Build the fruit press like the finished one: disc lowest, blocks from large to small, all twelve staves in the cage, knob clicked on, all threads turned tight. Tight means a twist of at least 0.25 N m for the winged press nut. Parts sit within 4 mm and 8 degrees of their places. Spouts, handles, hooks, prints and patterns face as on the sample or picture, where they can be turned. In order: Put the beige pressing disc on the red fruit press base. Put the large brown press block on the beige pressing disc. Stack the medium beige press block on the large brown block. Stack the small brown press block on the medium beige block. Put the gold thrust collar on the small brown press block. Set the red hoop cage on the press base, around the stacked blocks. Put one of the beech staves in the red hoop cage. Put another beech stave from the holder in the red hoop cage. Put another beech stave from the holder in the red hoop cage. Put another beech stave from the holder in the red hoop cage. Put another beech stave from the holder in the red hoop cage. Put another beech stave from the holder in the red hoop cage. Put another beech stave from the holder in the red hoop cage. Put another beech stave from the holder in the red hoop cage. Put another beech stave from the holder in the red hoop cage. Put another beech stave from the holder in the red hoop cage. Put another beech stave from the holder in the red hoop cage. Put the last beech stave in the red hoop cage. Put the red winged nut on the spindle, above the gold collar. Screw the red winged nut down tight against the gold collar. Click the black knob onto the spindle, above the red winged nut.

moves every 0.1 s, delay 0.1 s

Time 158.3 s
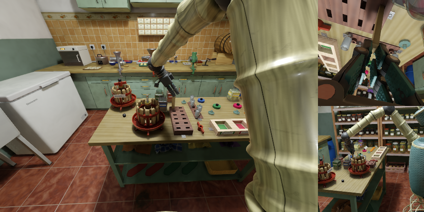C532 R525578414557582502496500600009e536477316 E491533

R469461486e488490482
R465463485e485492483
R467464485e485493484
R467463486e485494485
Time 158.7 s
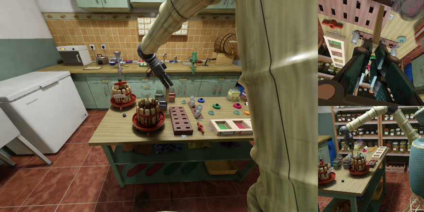C532 R512561408557582503496500600009e532472308 E491533

R466463485e484495486
R464463485e483496486
R465466485e483497488
R463474484e481499490
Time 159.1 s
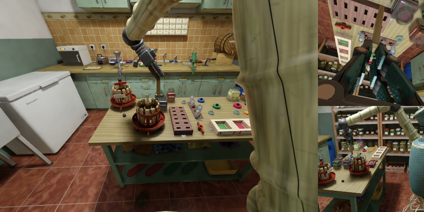C532 R497545401557582502496500600009e526469301 E491533

R464487484e479501492
R473513489e483504499
R487535495e489506505
R497538499500501500500e494506507
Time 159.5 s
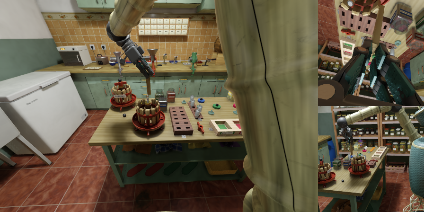C532 R484545396558582502496500600009e518470298 E491533

R499526500e497504506
R499512499
hold
hold
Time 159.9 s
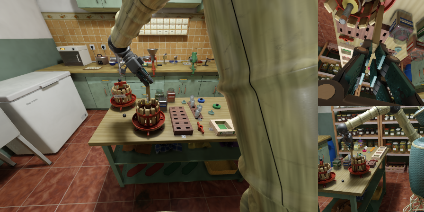C532 R483554396558582502497500600009e515472300 E491533

hold
R500506499
R501512500500500501500
R501516500
